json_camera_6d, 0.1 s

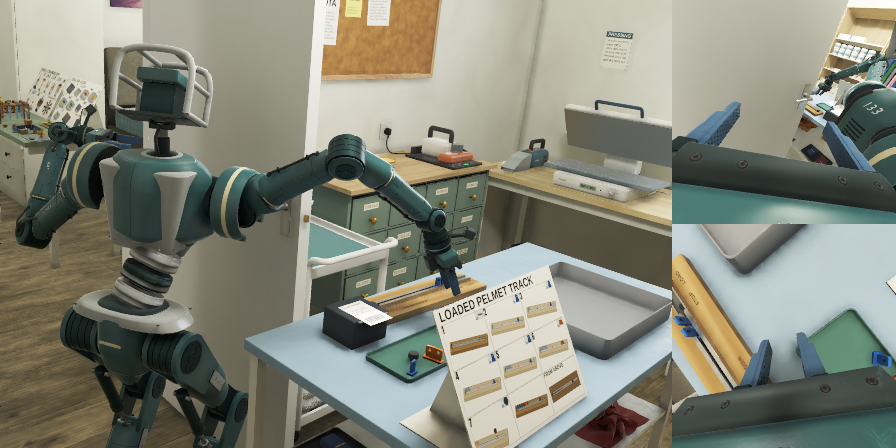R 303 164 1777, 33 85 42, 31 32 -89, 34. L -606 -238 2024, 99 14 6, 2 29 -96, 110. Base. Camera 796, 8 -95 -31
{"right": {"position": [0.303, 0.164, 1.777], "rotation": [0.892, -0.422, 0.161, 0.314, 0.322, -0.893], "gripper": 0.034}, "left": {"position": [-0.606, -0.238, 2.024], "rotation": [0.151, -0.948, -0.280, 0.020, 0.286, -0.958], "gripper": 0.110}, "base": [0.000, 0.000, 0.000]}

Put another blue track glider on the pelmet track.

{"right": {"position": [0.299, 0.184, 1.726], "rotation": [0.904, -0.421, 0.071, 0.222, 0.321, -0.921], "gripper": 0.034}, "left": {"position": [-0.606, -0.238, 2.024], "rotation": [0.151, -0.948, -0.280, 0.020, 0.287, -0.958], "gripper": 0.110}, "base": [0.000, 0.000, 0.000]}
